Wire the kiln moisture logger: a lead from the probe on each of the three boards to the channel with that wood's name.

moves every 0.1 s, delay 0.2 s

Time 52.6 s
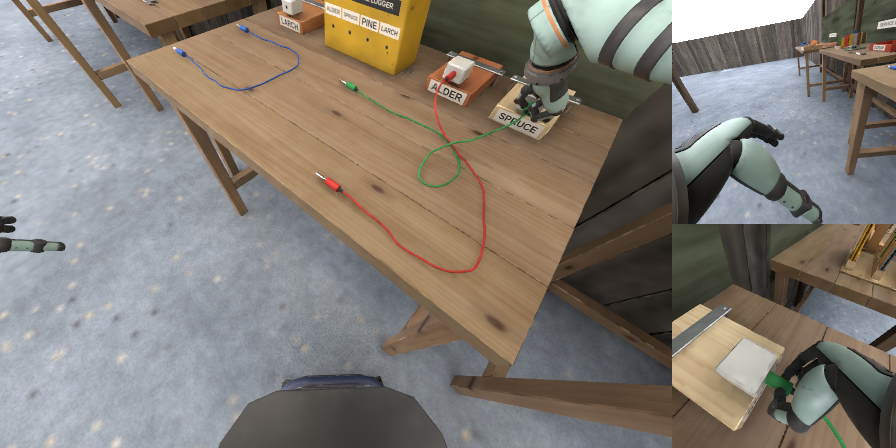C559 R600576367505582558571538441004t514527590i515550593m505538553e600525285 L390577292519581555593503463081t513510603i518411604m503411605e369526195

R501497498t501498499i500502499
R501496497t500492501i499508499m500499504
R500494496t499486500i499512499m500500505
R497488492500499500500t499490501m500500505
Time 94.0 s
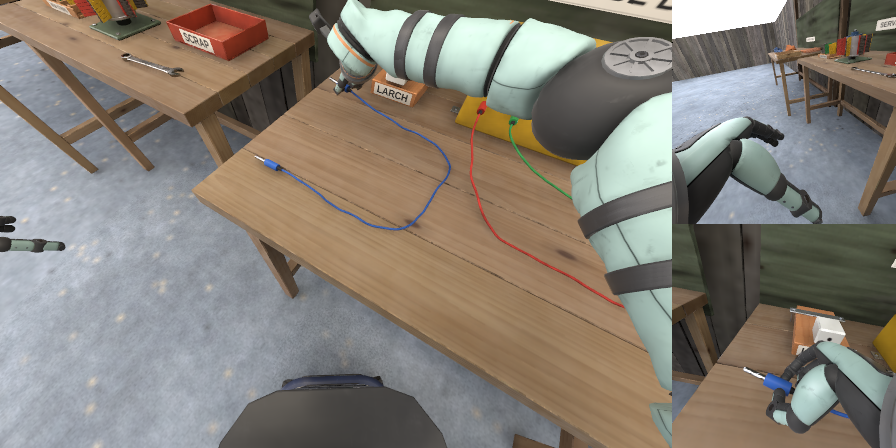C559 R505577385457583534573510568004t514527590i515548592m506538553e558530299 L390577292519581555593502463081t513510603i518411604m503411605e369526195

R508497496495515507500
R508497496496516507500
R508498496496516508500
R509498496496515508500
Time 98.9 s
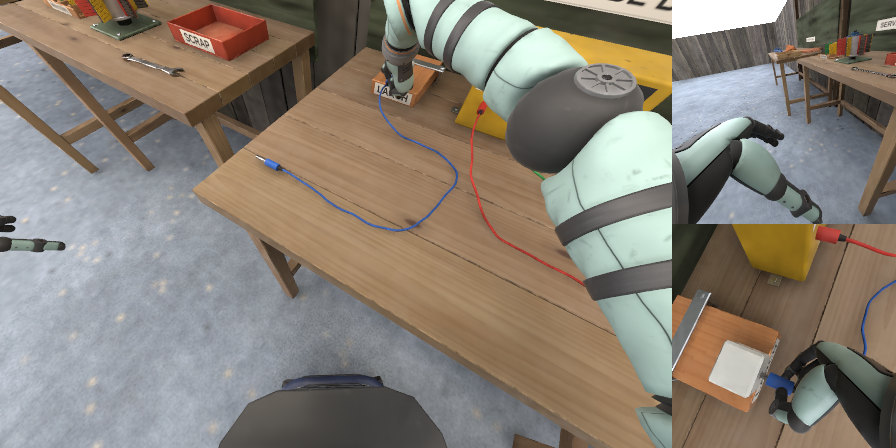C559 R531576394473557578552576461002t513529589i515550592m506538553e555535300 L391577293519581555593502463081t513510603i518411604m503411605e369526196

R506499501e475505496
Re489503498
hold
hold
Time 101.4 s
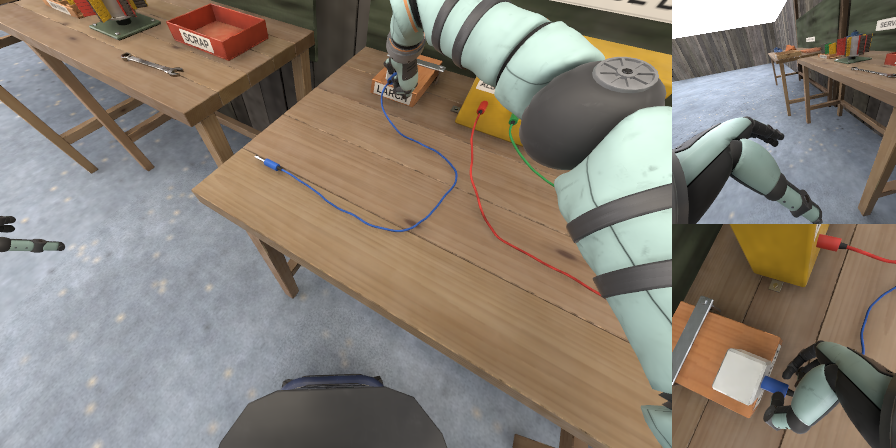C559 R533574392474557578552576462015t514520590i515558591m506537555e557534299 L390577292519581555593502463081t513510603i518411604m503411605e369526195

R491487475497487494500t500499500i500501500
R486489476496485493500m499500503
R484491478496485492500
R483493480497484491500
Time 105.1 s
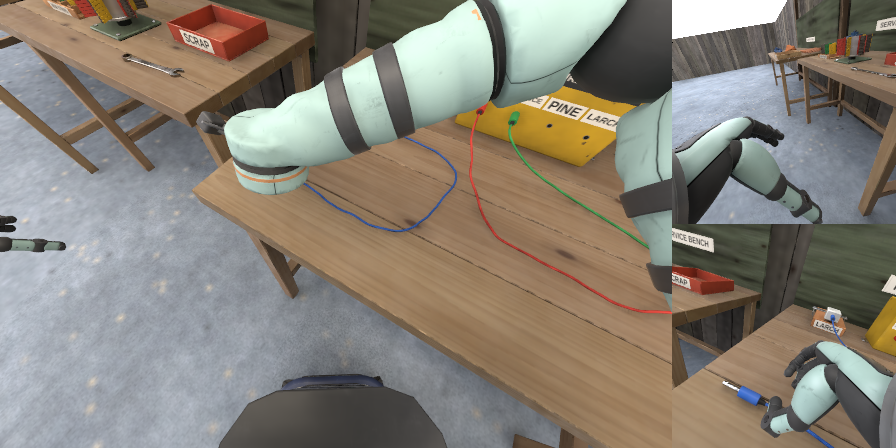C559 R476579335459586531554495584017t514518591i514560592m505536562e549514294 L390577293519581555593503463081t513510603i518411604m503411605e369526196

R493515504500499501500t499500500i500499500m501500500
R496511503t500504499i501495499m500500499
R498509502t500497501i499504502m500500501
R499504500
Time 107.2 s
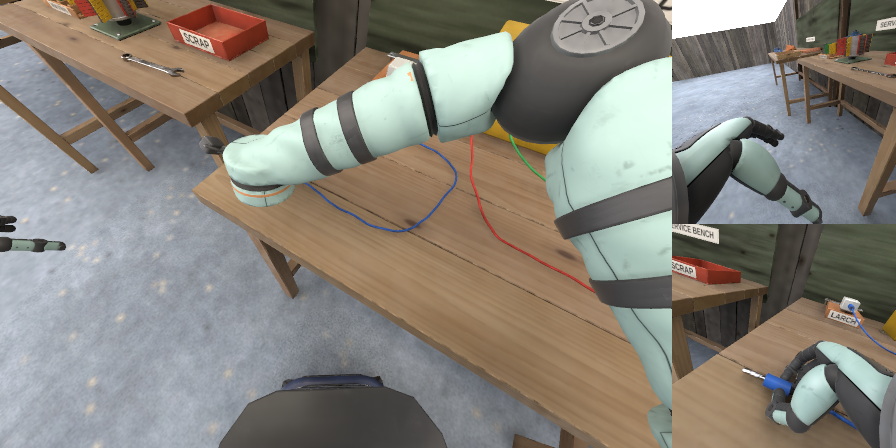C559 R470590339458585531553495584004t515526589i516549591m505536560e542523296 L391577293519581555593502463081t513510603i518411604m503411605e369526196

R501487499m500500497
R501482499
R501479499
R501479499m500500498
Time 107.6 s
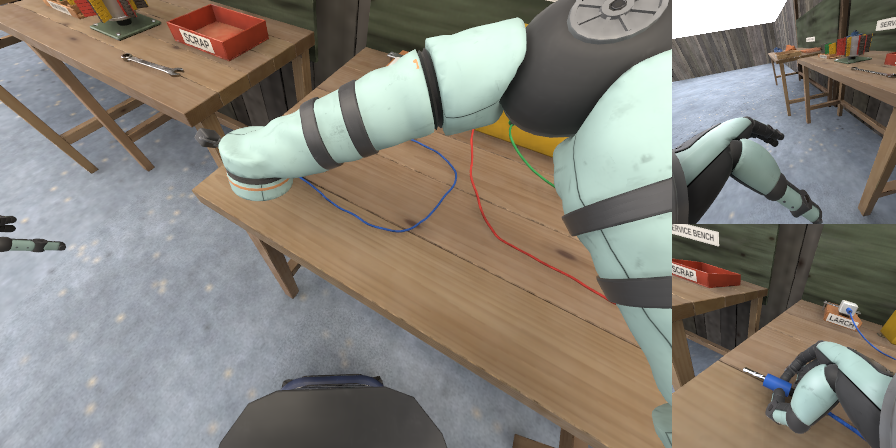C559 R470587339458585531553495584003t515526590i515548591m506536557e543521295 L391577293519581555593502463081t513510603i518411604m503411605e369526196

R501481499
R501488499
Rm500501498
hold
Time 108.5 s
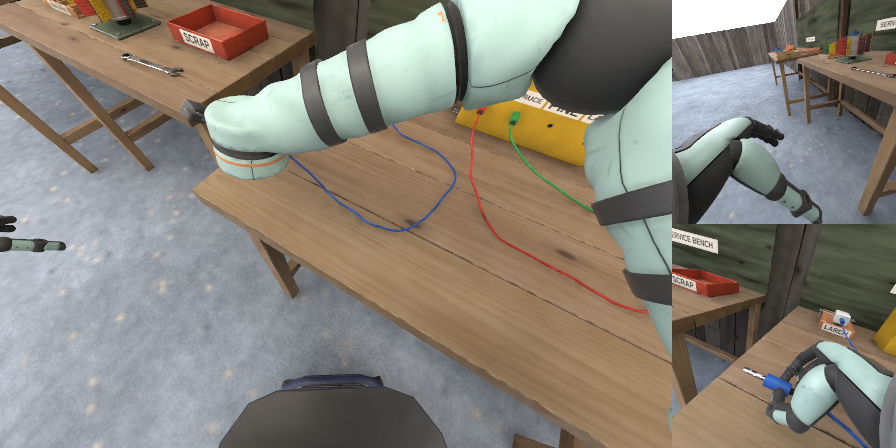C559 R470578339458585531554496584004t515526590i515548591m506537553e546514293 L391577293519581555593502463081t513510603i518411604m503411605e369526196

R547482493496517502500
R550487493496517503500
R552493492497517503500
R554497492497518503500
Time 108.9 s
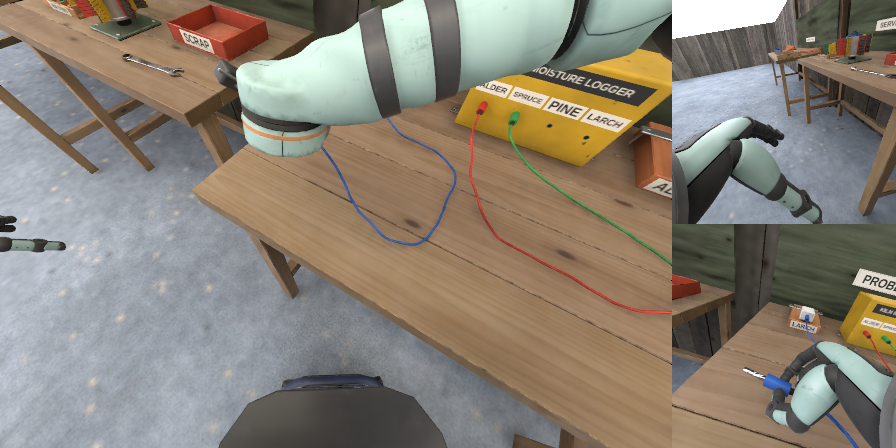C559 R489568336462585536570501571004t515526590i515548591m506537553e557506291 L390577293519581555593503463081t513510603i518411604m503411605e369526196

R553500492497518503500
R553501492497518503500
R553501492497518504500
R553501492498518504500
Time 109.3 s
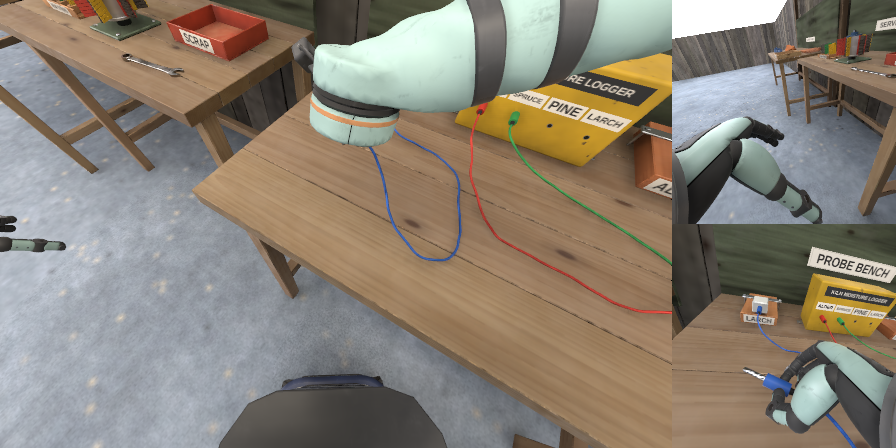C559 R509567334467585541584507554004t515526590i515548591m506537553e573503287 L390577293520581555593502463081t513510603i518411604m503411605e369526196

R554501492498518504500
R554501493498517504500
R553502493499517504500
R553502492499518504500
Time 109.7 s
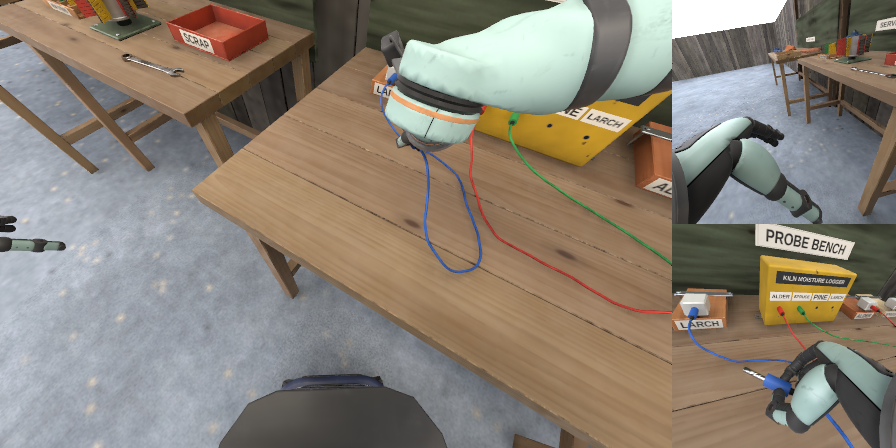C559 R532568331473584546595514529004t515526590i515548591m506537553e589503281 L390577293520581555593502463081t513510603i518411604m503411605e369526196

R553501492499518504500
R553501492499518504500
R552501492500518504500
R552501492501517504500
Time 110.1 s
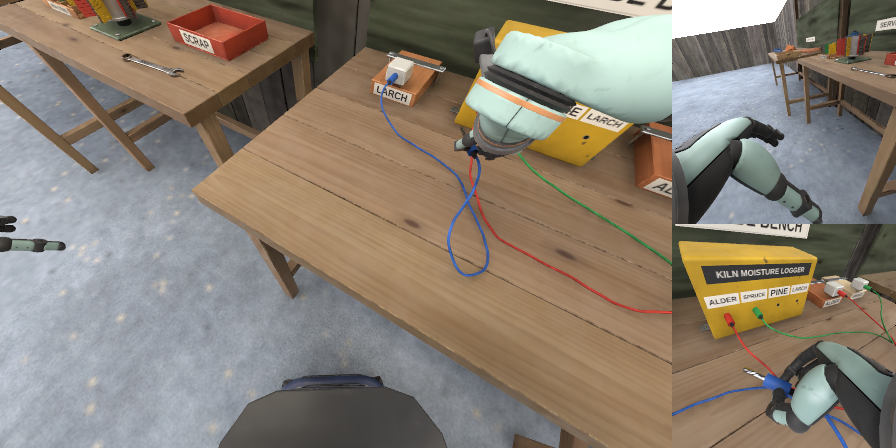C559 R558569327481583551597522500004t515526590i515548591m506537553e605506272 L390577293520581555593502463081t513510603i518411604m503411605e369526196

R552501492501517504500
R552501493501517504500
R552503496501518504500
R550505501502517504500
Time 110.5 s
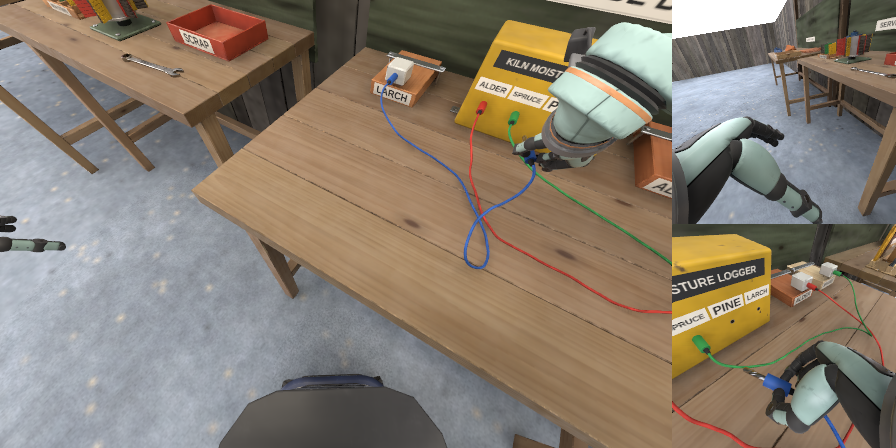C559 R581570324489582556592529475004t515526590i515548591m506537553e618512259 L390577293519581555593503463081t513510603i518411604m503411605e369526196

R544507509502515503500
R535509515501512502500
R523509518501508501500
R514507516501504500500
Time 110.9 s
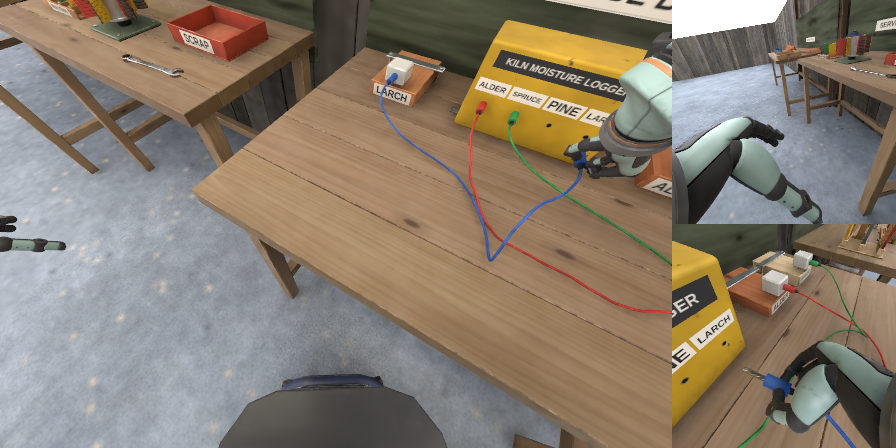C559 R603573326498580559581536454004t515526590i515548591m506537553e624517250 L390577293519581555593503463081t513510603i518411604m503411605e369526196

R506503509
R501500502501500500500
hold
hold
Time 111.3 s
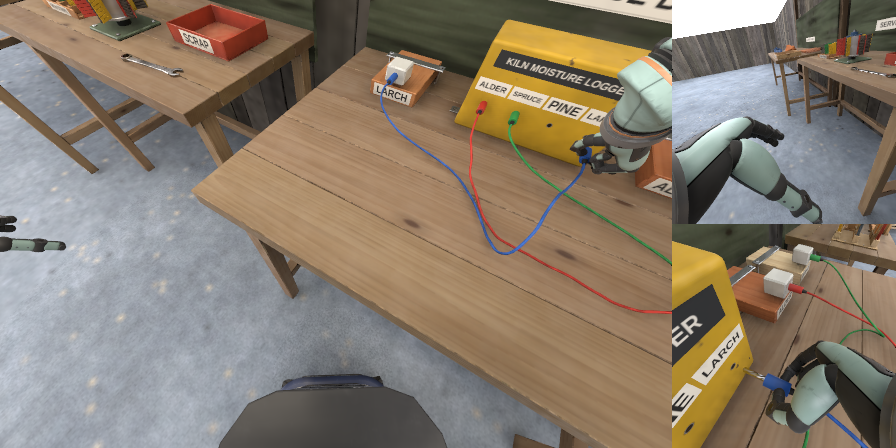C559 R611576332502580560577537448004t515526590i515548591m506537553e623518253 L390577293519581555593503463081t513510603i518411604m503411605e369526196

hold
R500498500
R500498501501501499500
R501499502502501499500
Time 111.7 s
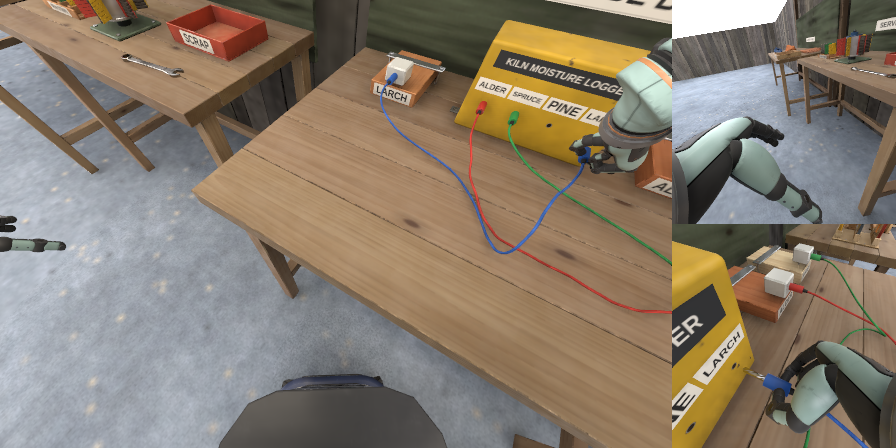C559 R611576332501580560577538448004t515526590i515548591m506537553e623518254 L390577293519581555593503463081t513510603i518411604m503411605e369526196

R502500503502500499500
R502499504501500499500
R502498504
R503499504
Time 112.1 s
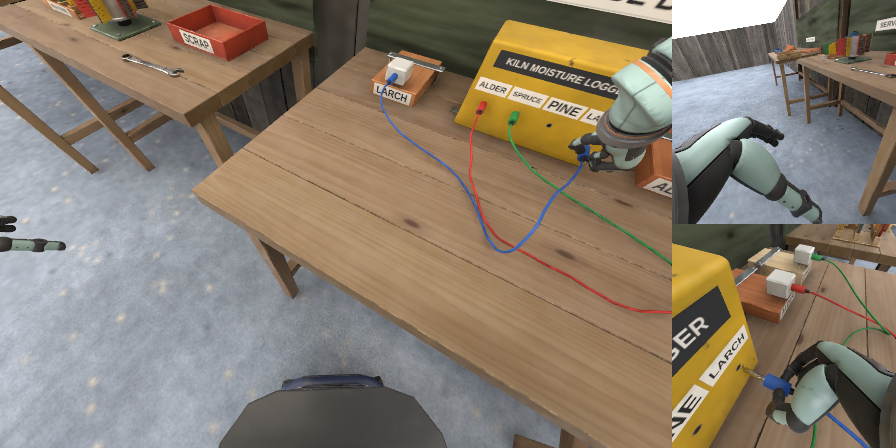C559 R611576333503579562577538448004t515526590i515548591m506537553e623518254 L390577293519581555593503463081t513510603i518411604m503411605e369526196

R504499503
R503498503
R502498503
hold
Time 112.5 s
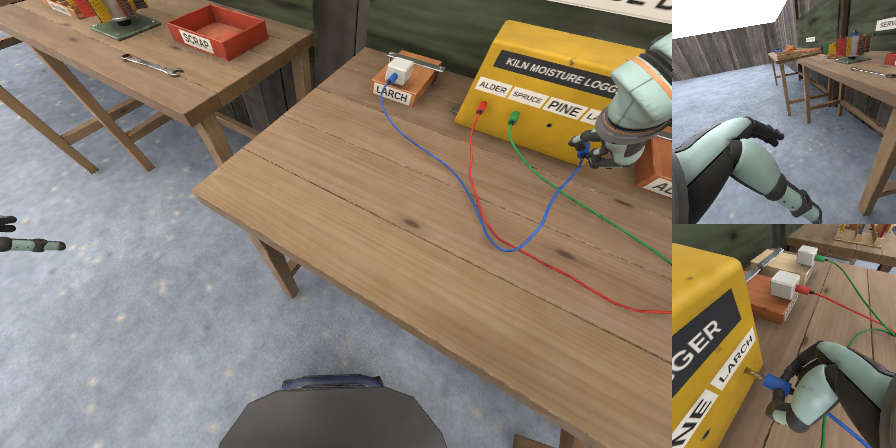C559 R612577336503579562577537448004t515526590i515548591m506537553e622518256 L390577293519581555593503463081t513510603i518411604m503411605e369526196

hold
R500498499
hold
hold
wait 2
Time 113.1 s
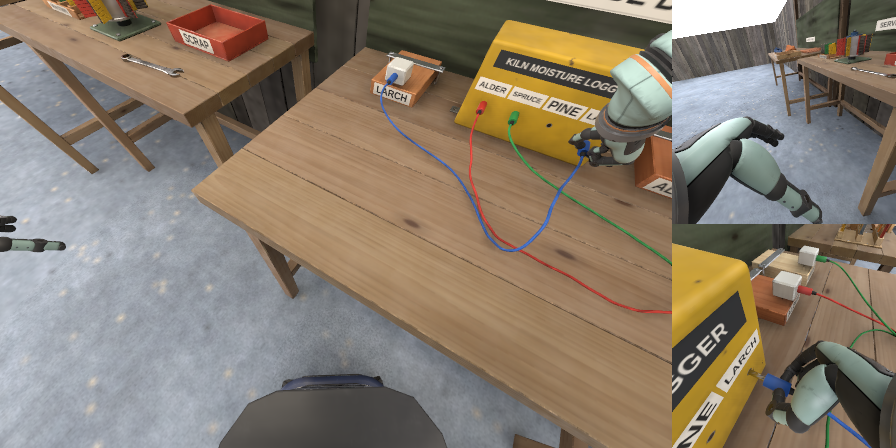C559 R613576337503579562577537448004t515527590i515548591m506537553e622518256 L390577293519581555593503463081t513510603i518411604m503411605e369526196

R499498499
hold
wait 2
R500499500t502512494i502488493
R501499501t503521487i504481486m500500501
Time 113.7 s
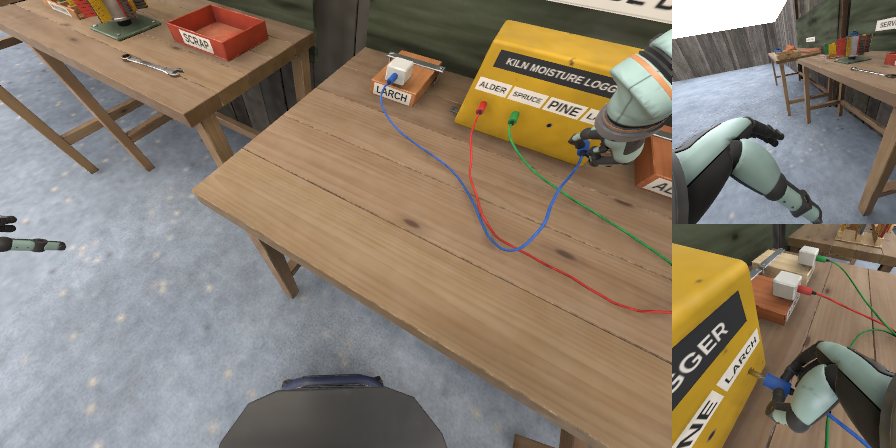C559 R613576337503579562577537448004t515527590i515548591m506537553e622518256 L390577293519581555593503463081t513510603i518411604m503411605e369526196

R502498502t504527480i506476478
R503498504t504527480i505475477
R504498506t505528480i506474477
R505498507m500500499
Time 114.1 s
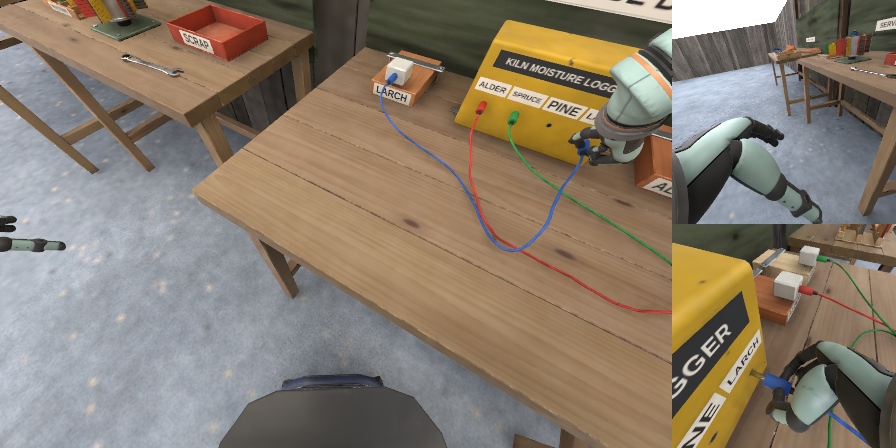C559 R613577338503579562577537448003t515527590i516549592m506537553e621518257 L390577293519581555593503463081t513510603i518411604m503411605e369526196

R506499508
R506499509
R507499509
R507500509
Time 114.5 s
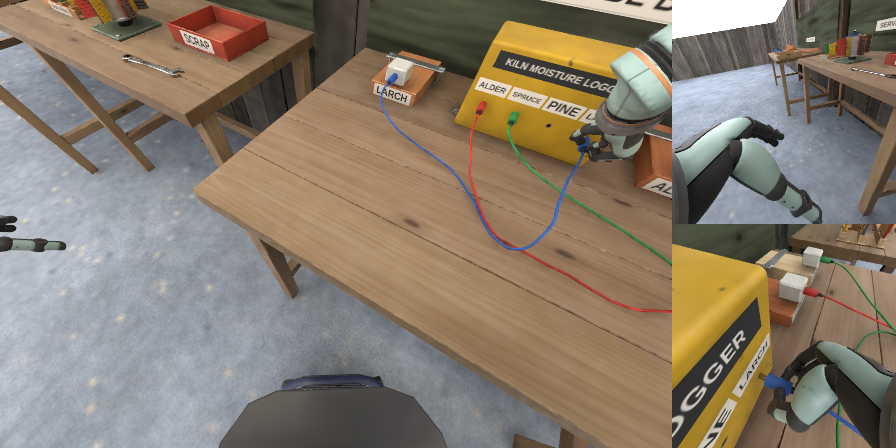C558 R615576340503579562577537448002t514528590i515549592m506537553e621518259 L390577293519581555593503463081t513510603i518411604m503411605e369527197

R505500507
R504499505
hold
hold
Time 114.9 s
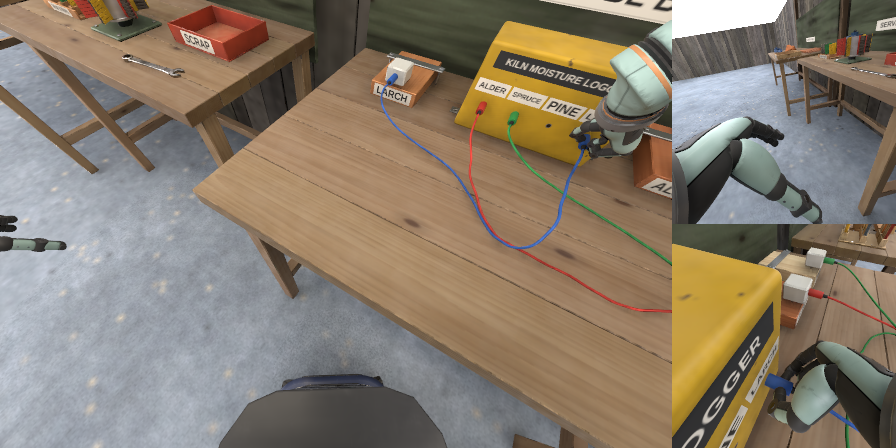C558 R616576342504579562577537448002t514529590i515550592m506537553e620518260 L390577293519581555593502463081t513510603i518411604m503411605e369527197

R502500503
R501500501
R500500499
R499499497
R499499497
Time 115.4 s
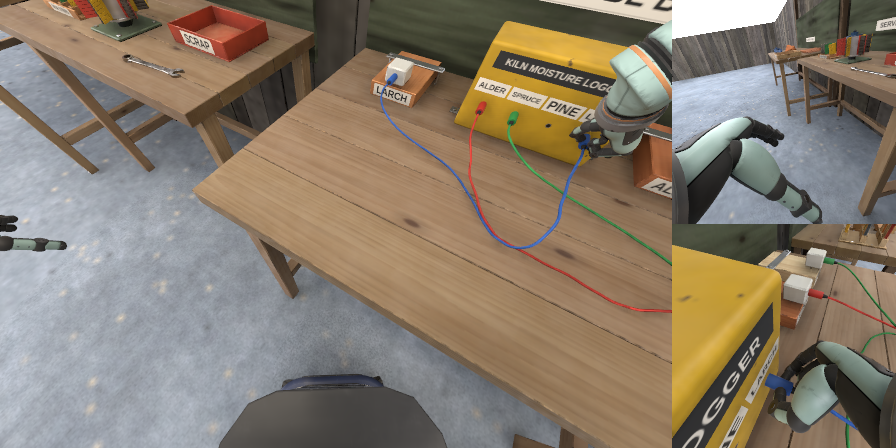C558 R616576342504578562577537448002t514529590i515549592m506537553e620518260 L390577293519581555593503463081t513510603i518411604m503411605e369527197

Rt504527479i507473476
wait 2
R500499499t502516491i504484490
Rt501500500i500499500
R500498499t500499500i500501500
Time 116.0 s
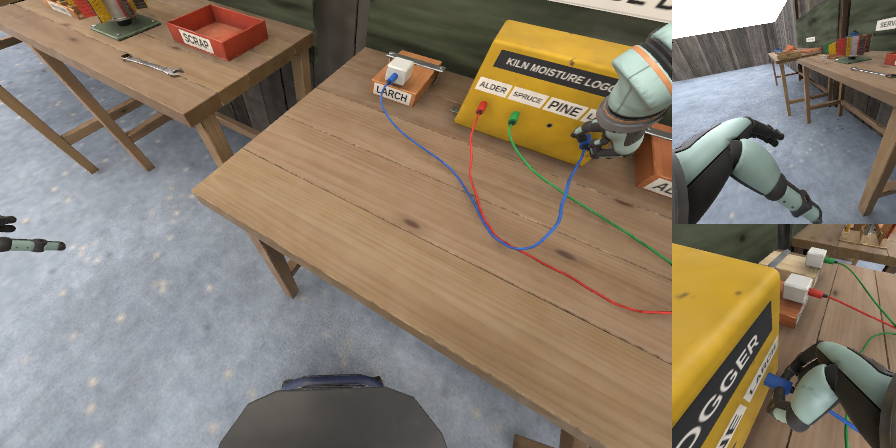C559 R616576341503578562577537449002t515528590i515549592m506537553e620518259 L390577293519581555593503463081t513510603i518411604m503411605e369526196

R500498499t500498500i500502500
R500498499t500498500i500502500
R500497498t500497500i500502500
R500496498t499492500i499508499m500499504
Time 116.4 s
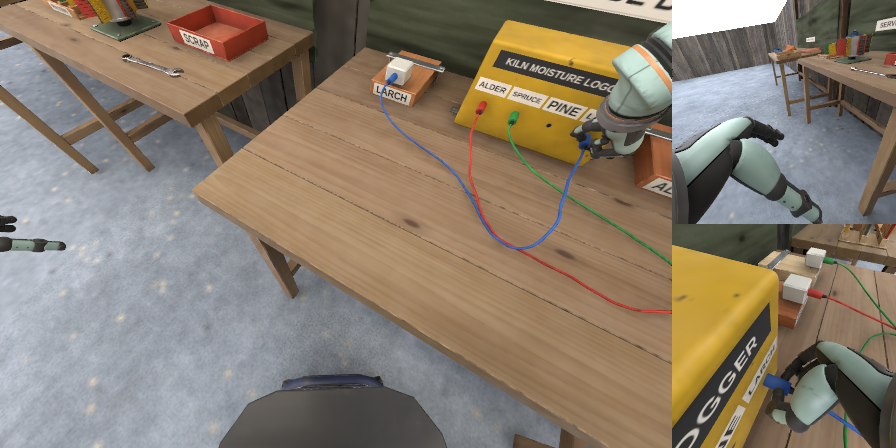C559 R616576341503578562577537448005t515526590i515551593m506537553e620518259 L390577293519581555593503463081t513510603i518411604m503411605e369526196

R501494497t498488501i498513499m500499506
R501489493t497486502i498516499m500499507
R500484488t498488501i498513500m500500505
R498477481m500500504
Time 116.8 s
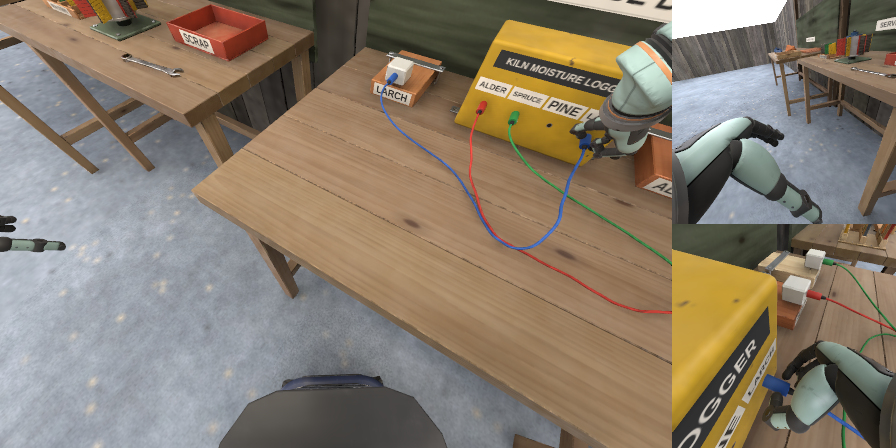C559 R616575341503578562577537448012t515522590i515556592m506537554e621518258 L390577293519581555593503463081t513510603i518411604m503411605e369526196

R496472474t500497500i500503501
R493469468
R490469465
R489471464m500500501
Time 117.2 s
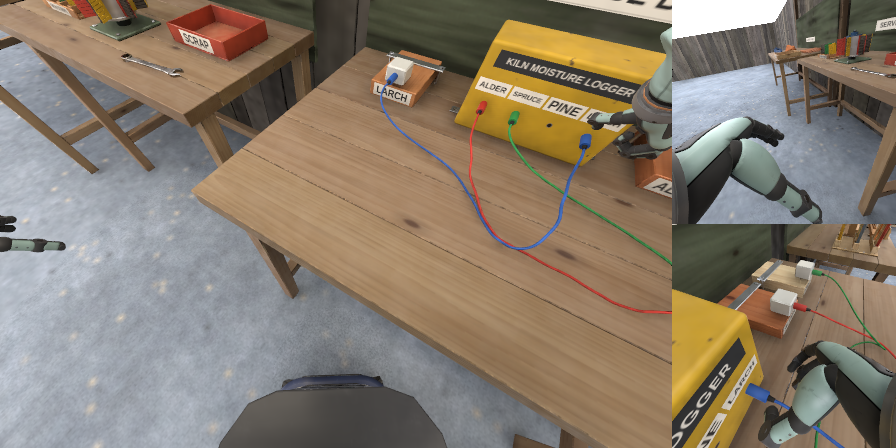C559 R615566333503578562577538449033t513508592i512571592m506536561e624517251 L390577293519581555593503463081t513510603i518411604m503411605e369526196

R489472465
R490475468
R491478472
R493482478
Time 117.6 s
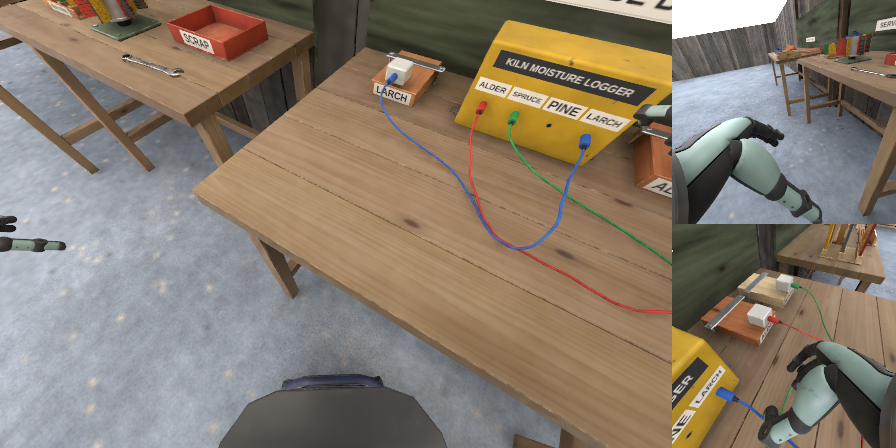C559 R611553318503578562577538449033t513508592i513571593m506536562e627518240 L390577293519581555593503463081t513510603i518411604m503411605e369526196

R495487484
R497493491
hold
R500498499
